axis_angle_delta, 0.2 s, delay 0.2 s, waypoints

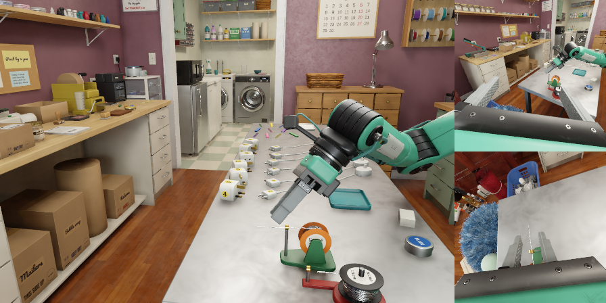R 726 26 89, 61 26 -75, 7 -96 -27, 30. L 544 470 286, 59 -80 -11, -80 -56 -23, 110. Camera 721 571 363, 17 -95 -28, -98 -17 -1

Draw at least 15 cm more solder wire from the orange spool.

right position: 1.8 0.8 -2.3; rotation: -0.25 -0.89 0.39 0.7; gripper: 2.6
left position: 0.0 0.0 0.0; rotation: 0.59 -0.79 -0.17 0.1
